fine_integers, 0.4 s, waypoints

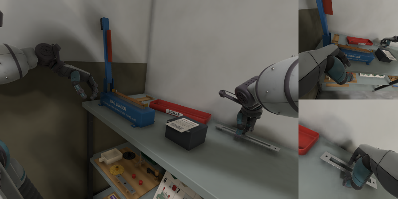R 732 -267 18, 4 3 -100, 100 -4 4, 17, tips 24 32 134, 26 82 135, 9 56 79. L 293 273 107, 6 -71 -70, -98 -19 11, 30, tips 21 -33 153, 30 -83 155, 6 -83 155. Base. Camera -27 -439 334, 68 68 -29, 72 -68 10
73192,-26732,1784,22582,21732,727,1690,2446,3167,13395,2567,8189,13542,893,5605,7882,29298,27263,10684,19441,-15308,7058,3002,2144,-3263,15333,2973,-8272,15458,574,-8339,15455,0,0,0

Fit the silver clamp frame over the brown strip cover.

72627,-25735,11440,22510,21862,646,104,2446,3567,13196,2668,7580,13304,890,5607,7871,29278,27267,10661,19441,-15305,7054,3063,2164,-3265,15339,2970,-8295,15463,567,-8343,15471,-11,8,1
